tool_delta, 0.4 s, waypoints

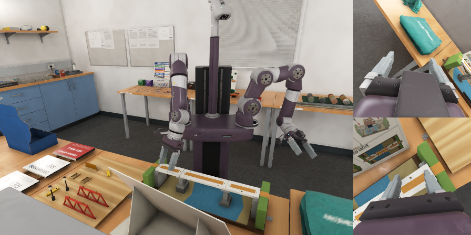R -63 524 818, -30 92 -26, -63 1 77, 61. L 612 544 910, 11 41 -91, -90 -36 -26, 94. Base. Camera 651, -1 35 94, 100 3 0

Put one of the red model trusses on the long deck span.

R503499502514502468473 L500500500500500500500 B500500500
